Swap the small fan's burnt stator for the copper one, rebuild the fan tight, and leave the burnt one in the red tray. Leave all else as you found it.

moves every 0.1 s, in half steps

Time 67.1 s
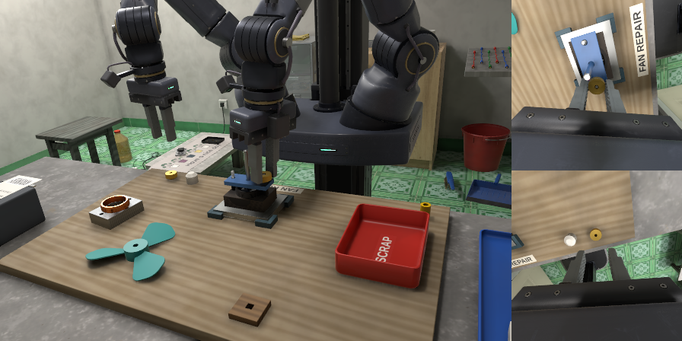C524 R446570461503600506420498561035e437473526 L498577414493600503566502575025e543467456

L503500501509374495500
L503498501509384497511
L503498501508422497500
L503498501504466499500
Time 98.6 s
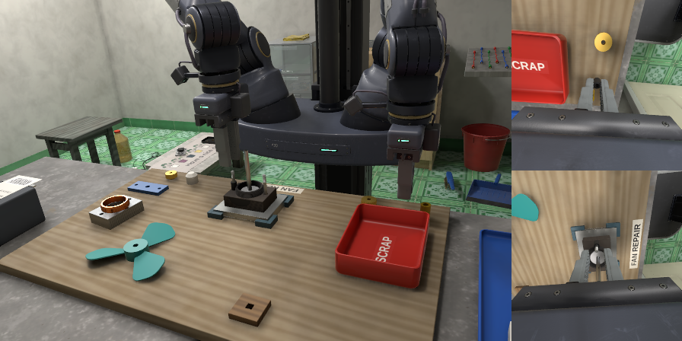C524 R483571422500600500545500589022e451478484 L556586403500600501545499589010e562463447

L501518502
hold
hold
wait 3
R499500503 L498498501
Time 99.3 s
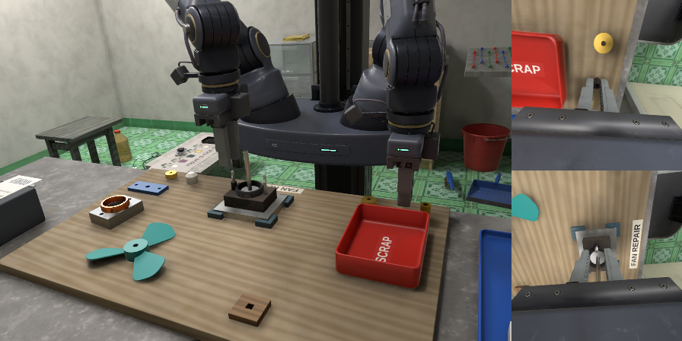C524 R483571422500600500545500589022e450478484 L556589403500600500545500589010e561464446

hold
R499500503
hold
hold
R501508502
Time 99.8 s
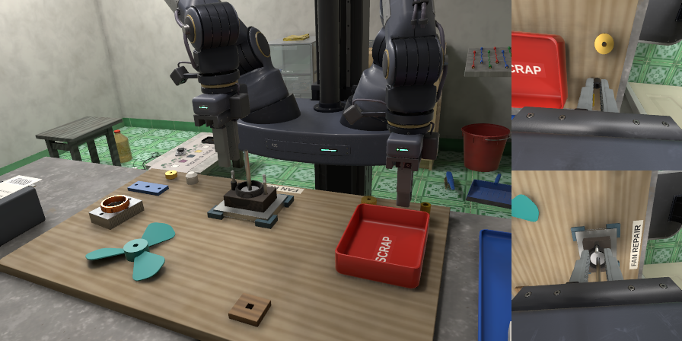C524 R483571422500600500545500589022e450478485 L556588403500600500545500589010e561464446

R501520502
R501540502
R501552502 L501500502
R501546502 L499510503
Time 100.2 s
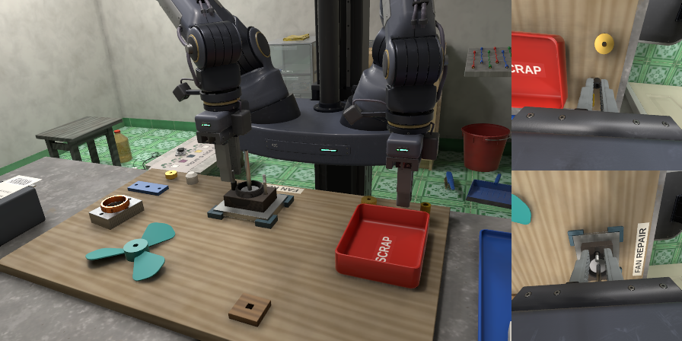C524 R483579422500600501545500589022e450481481 L556589403500600500545500589010e561464446

R501532502 L499522504
R501516502 L501520504
R501508502 L501510502
hold
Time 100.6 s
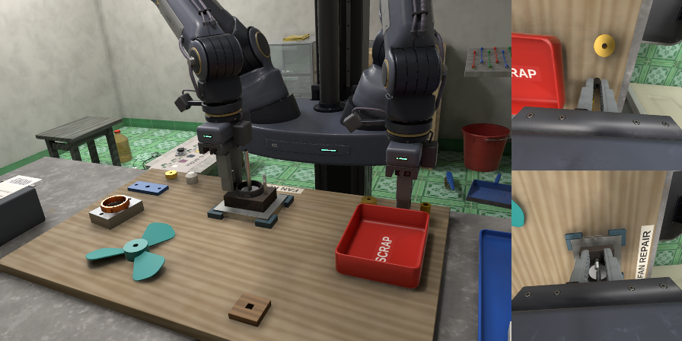C524 R483583422500600500545500589022e450483479 L556592403500600500545500589010e560466443

R501500502
R501500502498502501478 L501500502498500501511
hold
R501498502500500500500
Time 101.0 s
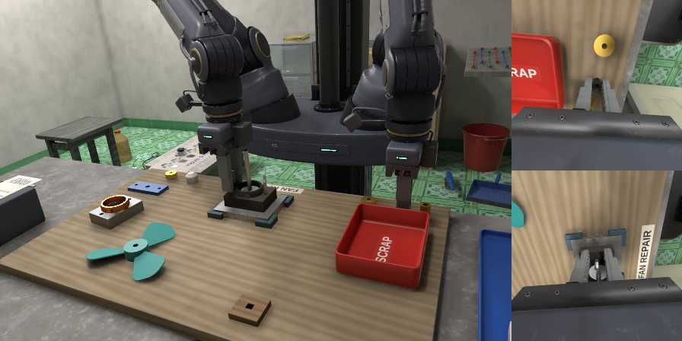C524 R483583422500600500546500589022e450482479 L556592403500600499545501589021e560466443

hold
hold
hold
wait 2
R499480503 L501480502
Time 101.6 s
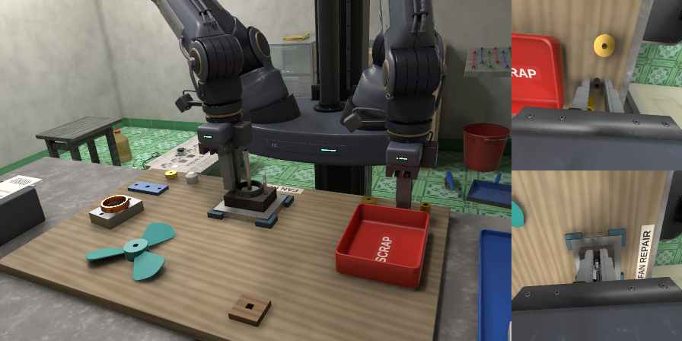C524 R483583422500600500545500589010e450483479 L556592403500600500545500589021e560466443

R499460503 L497460503500500500504
R501442502 L483430506501500504500
R497440503 L464414511505500507515
R481446511500496500500 L428418518507500514500
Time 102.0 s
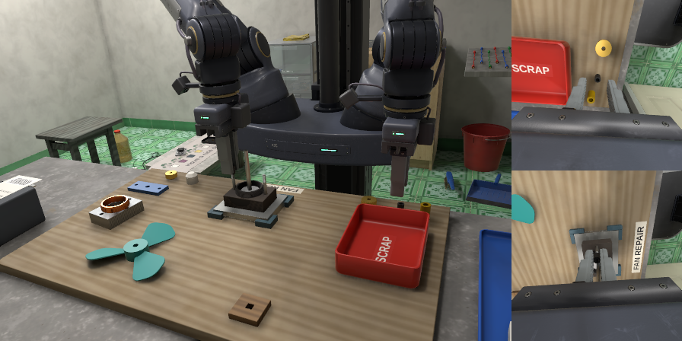C524 R483573422500600500545500589010e450479484 L553580404497600501545501589036e565460452

R457460522500494500500e476488540 L396436525511500517512
R429494534500490500500 L376448528512500521500
R405530543500486500500 L372452529513500523512
R396556548500484500500 L373452531511500526500
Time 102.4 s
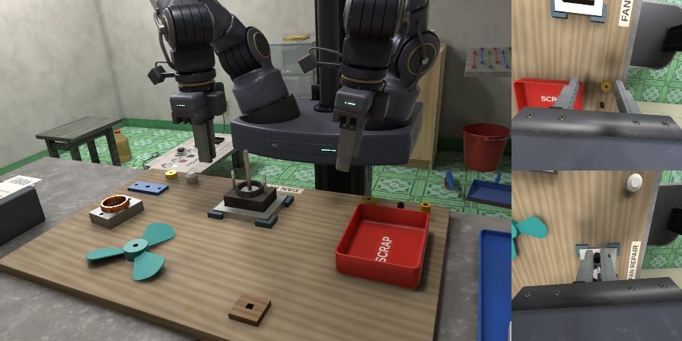C524 R470571427500600500539500592010e444477493 L530569409484598508545500589060e565458457

R398564548500484500500 L375452531511500526509
R413562542500486500500 L375454531511500526500
R431554533500490500500 L376458528513500525500
R461542521499494503500 L388470526513502523500
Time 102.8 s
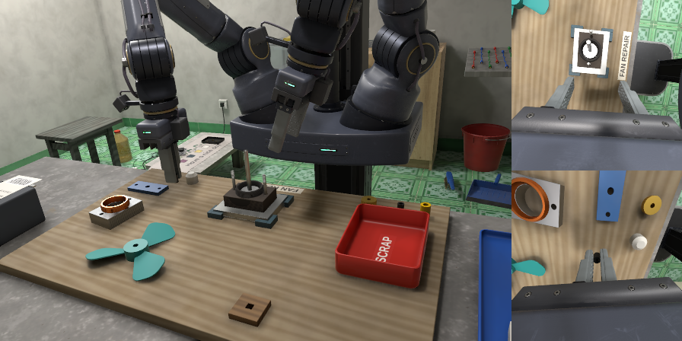C524 R452584436501600500530500595010e436481499 L504559415468593516545500589069e562459457

R483534511 L406484522509500520500
R497518503 L440504516505500515500
R500504500500500500500 L473516508
L492514503
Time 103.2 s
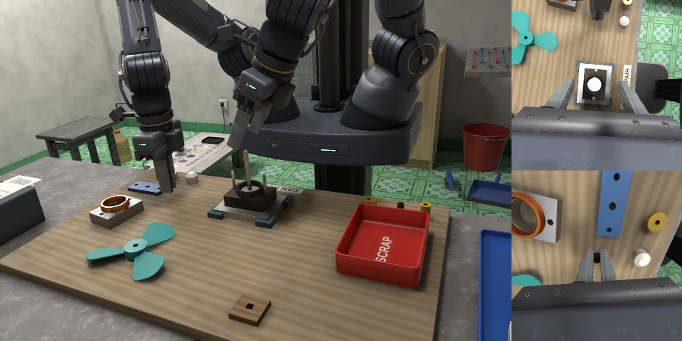C524 R449589437500600500529500596010e435483498 L490559418459589521545500589069e557462454

R503498501
hold
hold
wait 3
R502498499 L504500501
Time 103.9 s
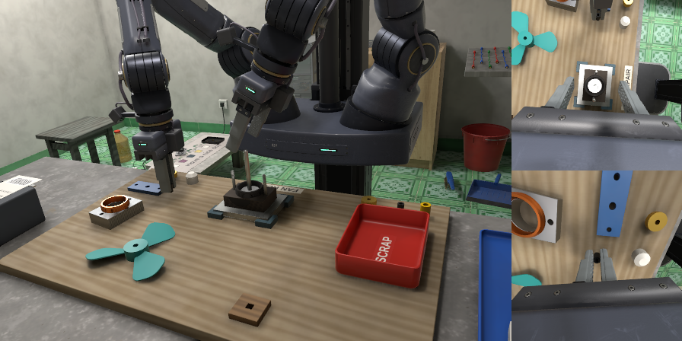C524 R449589437500600500529500596010e435483498 L490560418458589521545500589069e557462453

hold
hold
R503498501
hold
L501508502
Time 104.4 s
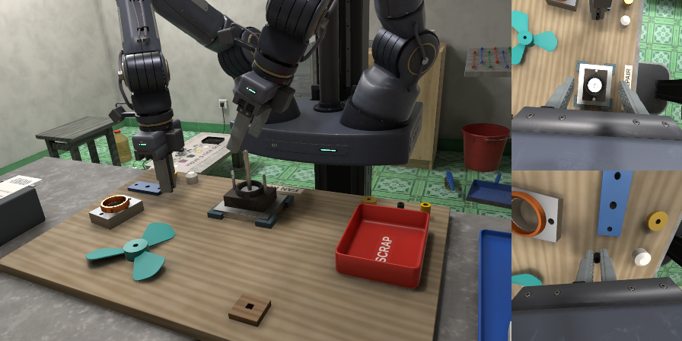C524 R449589437500600500529500596010e435483498 L490560418458589521545500589069e557462453

L503526501
L503548501
L503564501e469524473
L500572500e465528468
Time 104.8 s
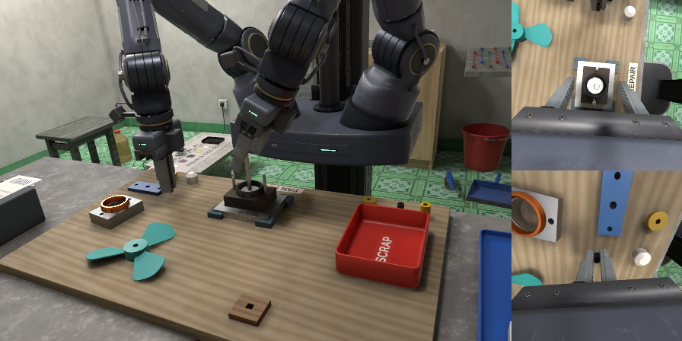C524 R449589437500600500529500596010e435483498 L490571418458589521545500589069e553465450

L501572502500502500500e468530465
L503566501e474530465
L503556501e480528469
R503506501 L503544501e485524476
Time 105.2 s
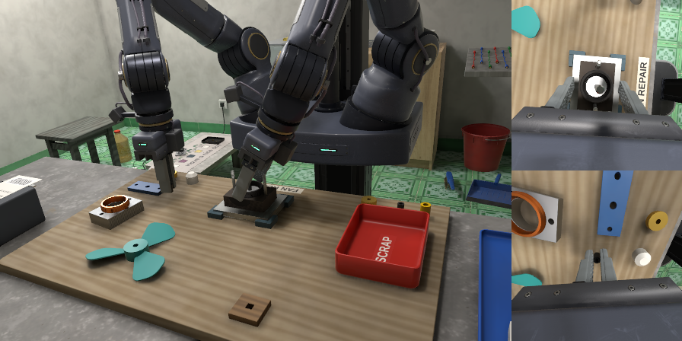C524 R449589437500600500529500596010e435483498 L490584418459589521546500589069e548470443

R503516501 L503530501e489518481
R503520501 L501518502e491510488
R503514501 L501510502e495506493
Le496506495
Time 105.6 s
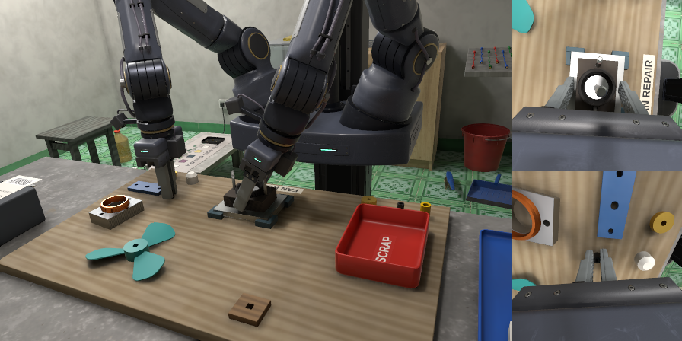C524 R449592437500600500529500596010e434484496 L490588418459588521546500589069e546473441

hold
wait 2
R503500501500500500511 L502500499500500500476
hold
L503498501
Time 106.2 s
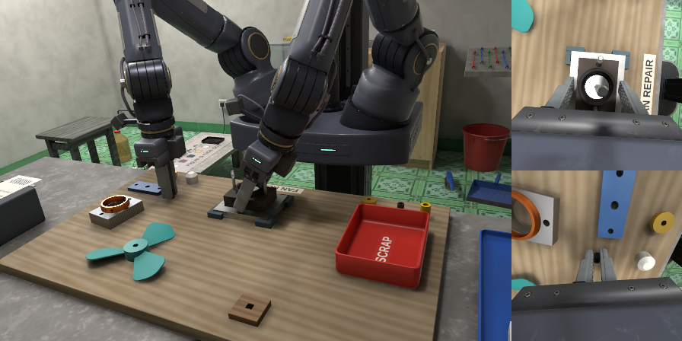C524 R449592437500600500529500596010e434484496 L490588418459589521546500589069e546473440

hold
hold
hold
hold
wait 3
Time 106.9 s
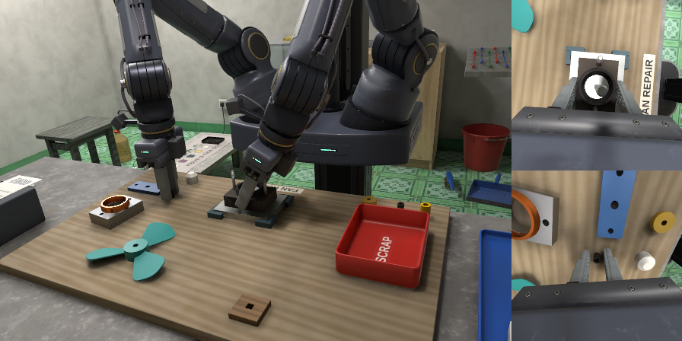C524 R450592437500600500529500596021e434484496 L490588418459589521546500589058e546473440

R501480502 L503476501
R498460501501500502511 L501452502
R487438494505506507500 L501432502
R470430481510512516540 L503424501
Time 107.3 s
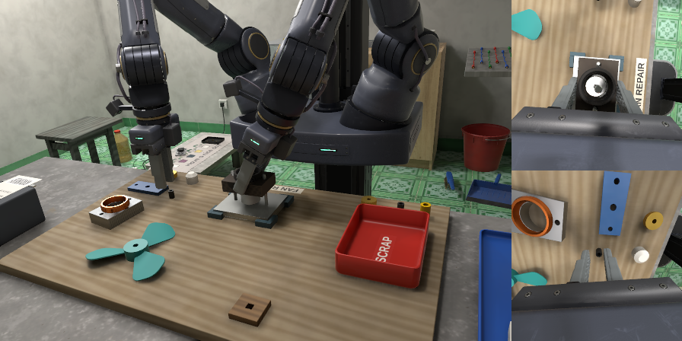C524 R447583436497600502531499595027e436481498 L490578418459589521546500589058e549469445

R441446460520524531540e526506448 L502424499
R415470442525536546540e532532407 L500424500
R412490440525536551540e536548393 L500428500501500502500
R422494450519530546529 L504428499
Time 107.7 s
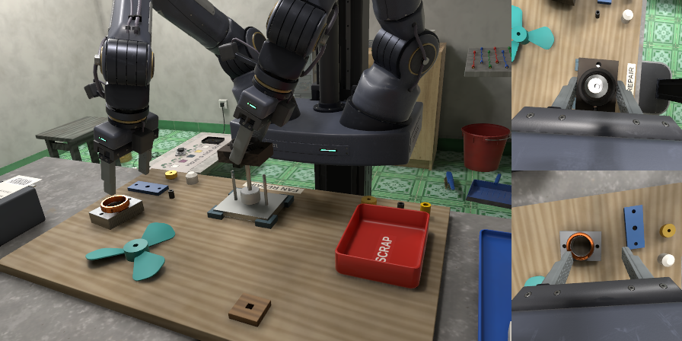C524 R431578425471593521552497585084e442485484 L490564418458588521546500589058e554464451

R450502469512520532500 L519438489
R476512485504510518500 L537458474
R490512495 L563486451
R498506501501500504500 L584512433
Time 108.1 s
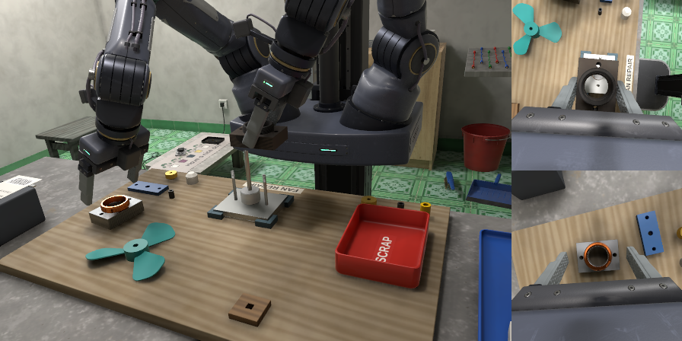C524 R426579421462589527558500581092e446491475 L499558411458588521546500589058e560461452

L597530422
L597536422
L594536425e507526449
L593536423
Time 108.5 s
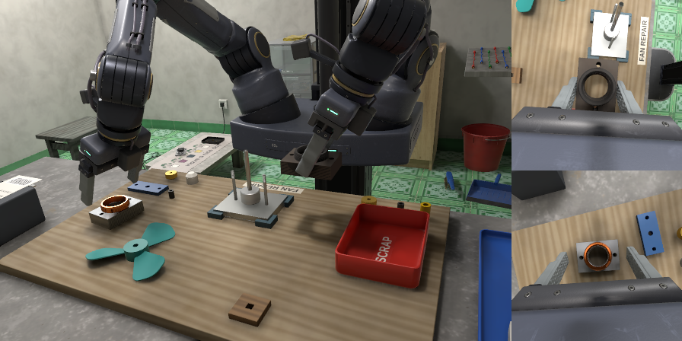C524 R426579421462588527558500582092e446491475 L518565395458588522546500589058e565465442

L592536426
L594536425
L582534434
L567532446
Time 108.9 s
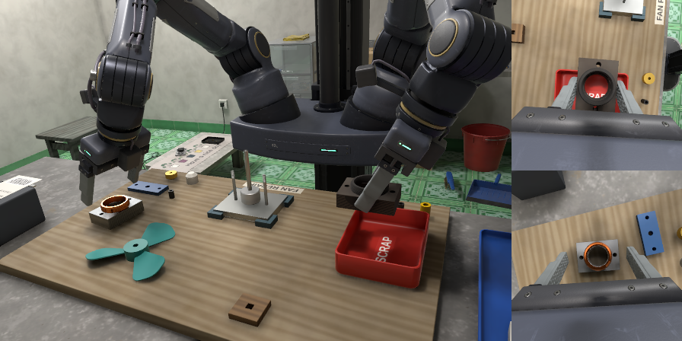C524 R426579421462588527558500582092e446491475 L536573380458588522546500589058e568472430

L538530471
L517526489
L503512501
L501502502
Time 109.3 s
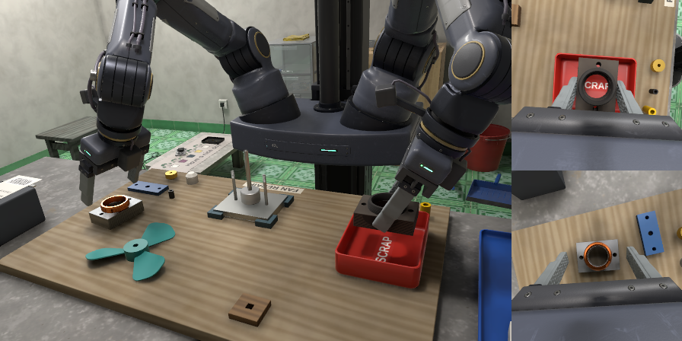C524 R426579421462588527558500582092e446491475 L539578377458588522546500589058e569476425

hold
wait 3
L497494503
R499500503
hold
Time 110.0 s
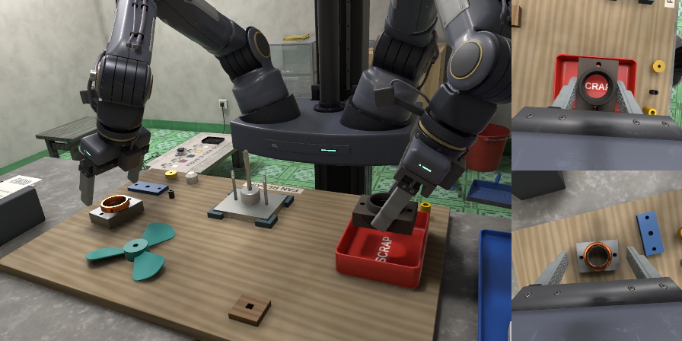C524 R426580421462588527558500582092e446491475 L539578377458588521546500589058e568476425

hold
hold
R501512504 L501514502500498500500
R501528504 L501532502
R501542504 L501544502
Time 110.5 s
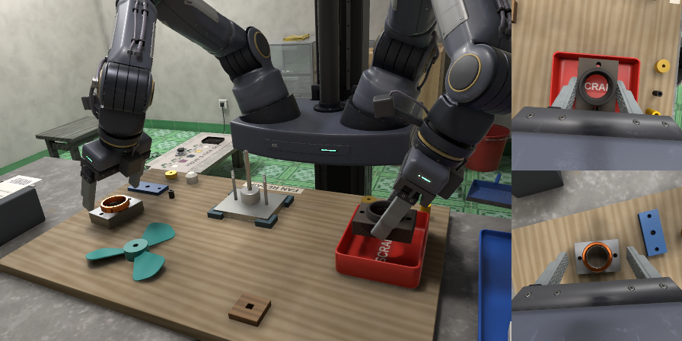C524 R426583422462588527558500582092e445492474 L539583377458588521545500589058e568478424

R501546502 L502542499
R501536502 L503532501
R501524502 L501522502
R501512502 L501510502
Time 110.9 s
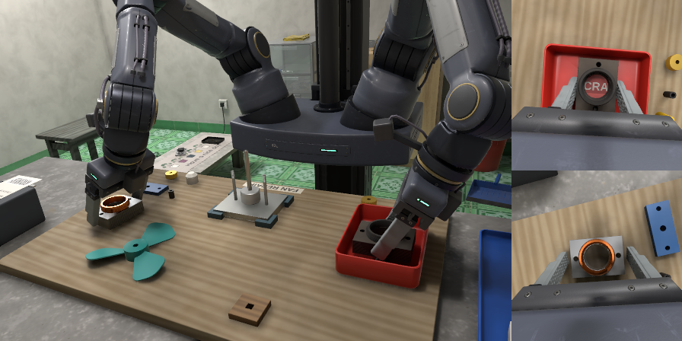C524 R426590422462588527558500582092e445495472 L539590377458588521545500589058e567482420

R501508504 L501504502500498500500
R501504502
hold
hold
R501498502500498500475 L499500503500500500512
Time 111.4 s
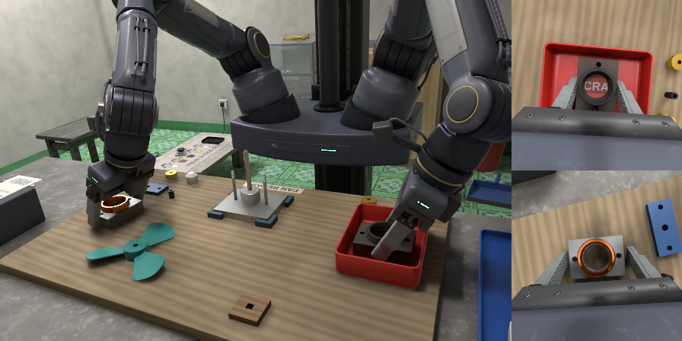C524 R426591422462588527558500582092e445496471 L539590377458588521544500590058e567482420

hold
hold
hold
hold
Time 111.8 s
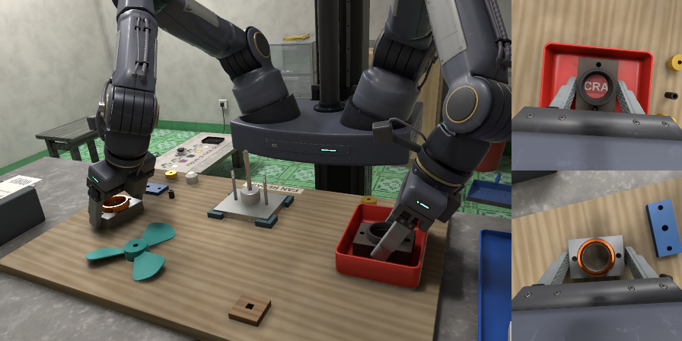C524 R426591422461588527557500582080e445496471 L539590377458588521544500590069e567482420

hold
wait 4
L503498501
hold
hold
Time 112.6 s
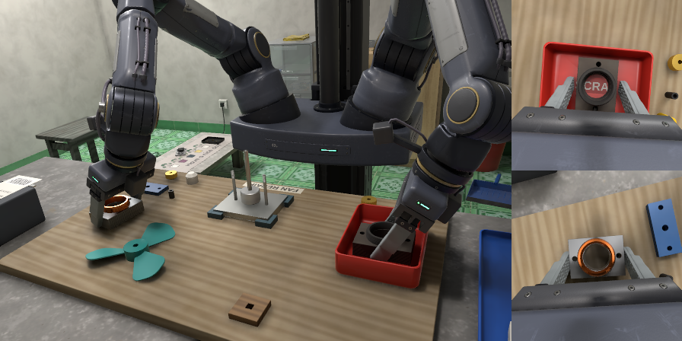C524 R426591421461588527557500582080e445496471 L539590377458588521544500590070e567483420

hold
R499488503 L501466502
R501476504500502500500 L503436508497500499490
R510454503497506499500 L513430525495500491500
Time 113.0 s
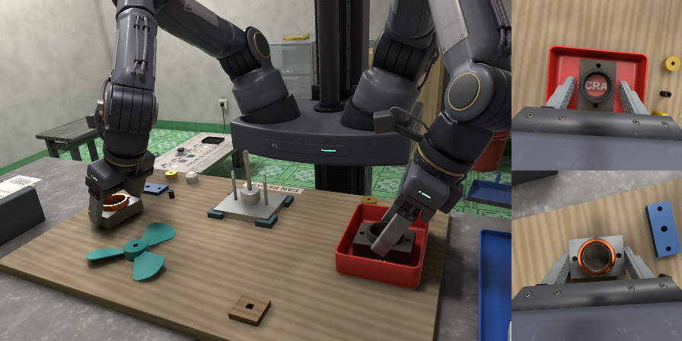C524 R426590422462588527558500582080e445495472 L539585377458589520544500590070e568479423

R524438502495516498500 L531450550490500478468
R557432498490536495500 L548476580483500464500
R589434499487558492500 L563492603477500453460e476432609
R613436499488572491500 L565508604476500451468
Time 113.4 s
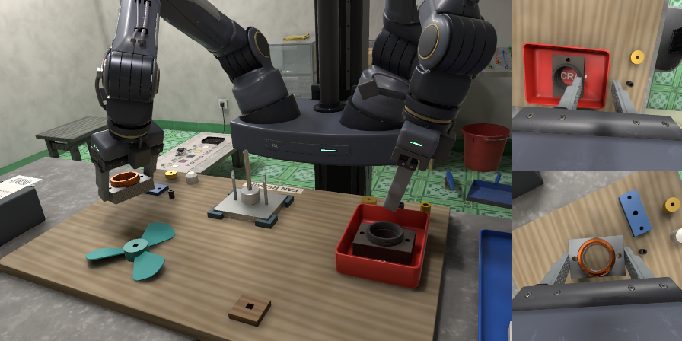C524 R437578421472591529575502566080e448489475 L548578391479597510544500590040e567465441

R618436497493580492500 L558516590478502457481
R622436496497582492500e528488490 L538524557488502472500
R622436496500582494500 L518526525495500487500
R620436497505582496500 L506520506
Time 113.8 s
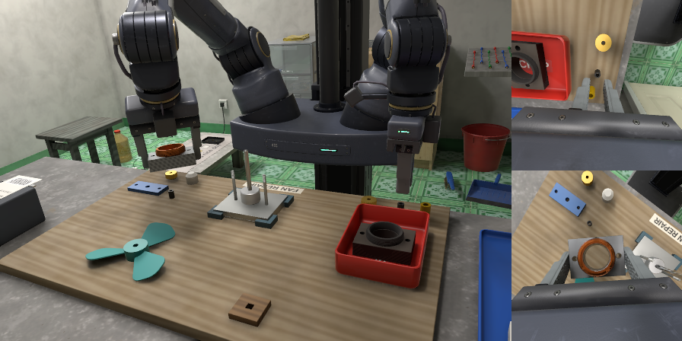C524 R460566421495593536599499516080e454485474 L556582403499600500545500589021e561461451

R623438498511580496500
R611452500514572497500
R594470500514562497500
R562488501512544498500
